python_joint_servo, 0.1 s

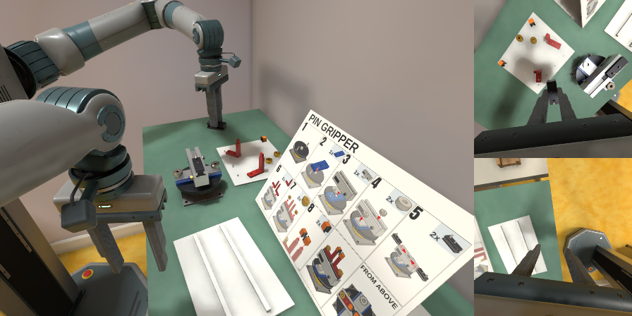R joints 105 48 -102 126 -83 84 -17, 486 -218 148, 0 1 -100, -100 -5 0, 64. L joints 114 50 -114 110 102 -80 34, 568 292 168, 1 0 -100, -37 -93 0, 23. Torso joints 674. Base. Camera 666 -472 519, -4 84 -55, 100 2 -3
right.servo_j([1.827, 0.842, -1.773, 2.200, -1.440, 1.458, -0.291])
right.gripper.move(0.064)
left.servo_j([1.990, 0.873, -1.986, 1.919, 1.782, -1.398, 0.592])
left.gripper.move(0.023)
torso.move(0.674)
base.move(0.000, 0.000, 0.000)

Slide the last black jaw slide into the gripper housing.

right.servo_j([1.829, 0.842, -1.772, 2.200, -1.438, 1.459, -0.291])
left.servo_j([1.987, 0.891, -1.950, 2.071, 1.772, -1.409, 0.183])
left.gripper.move(0.000)
torso.move(0.672)
